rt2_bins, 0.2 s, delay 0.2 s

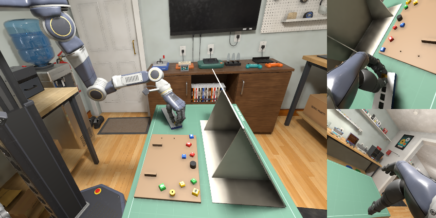R 485 -236 250, 64 -5 -77, 76 -5 64, 96, tips 15 -12 123, 21 106 124, 4 106 125, -13 107 122, -28 104 102. L 483 357 34, 0 0 -100, -96 26 0, 6, tips 15 -36 124, 24 -58 125, 6 -57 124, -10 -40 64, -21 -39 57. Base. Camera 734 -234 471, -40 77 -49, 90 43 -7

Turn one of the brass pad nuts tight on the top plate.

0 128 128 128 128 128 128 0 128 128 128 128 128 128 128 128 128 128 128 128 128 128 128 128 128 128 128 128 83 255 128 128 128 128 128 128 128 128 128 128 128 127 128 128 127 128 128 128
